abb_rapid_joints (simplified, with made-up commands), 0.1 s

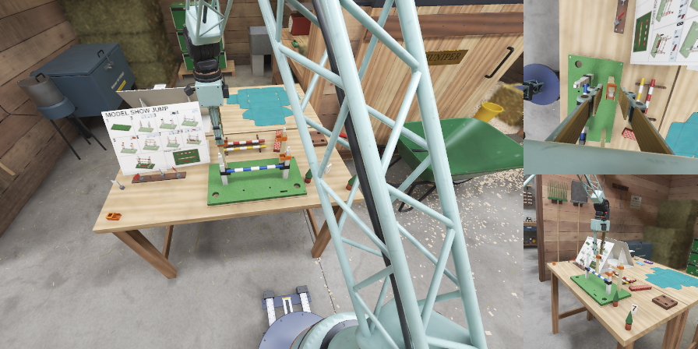R joints -30 38 93 0 49 110, 737 415 227, 0 0 -100, 99 17 0, 41. Torso joints 146. Base. Camera 59 213 754, 66 2 -75, 4 -100 0
MoveAbsJ [-30.4,37.9,93.1,0.2,49.0,110.4], v10, fine, tool0;
g_MoveTo 41.4;
Set_torso [146.4];
Set_base [0.0,0.0,0.0];

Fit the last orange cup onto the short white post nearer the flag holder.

MoveAbsJ [-31.6,36.2,91.5,0.2,52.4,111.7], v300, fine, tool0;
